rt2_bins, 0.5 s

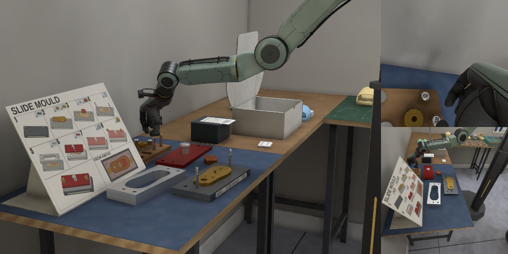R 634 429 51, 0 0 -100, 100 -4 0, 15, tips 22 32 128, 23 80 130, 8 53 89, -13 48 80. Base. Camera -1077 1223 545, 85 -47 -24, -49 -87 0

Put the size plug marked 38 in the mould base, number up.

0 128 128 121 127 129 128 222 128 128 128 128 128 128 128 128 128 128 128 128 128 128 128
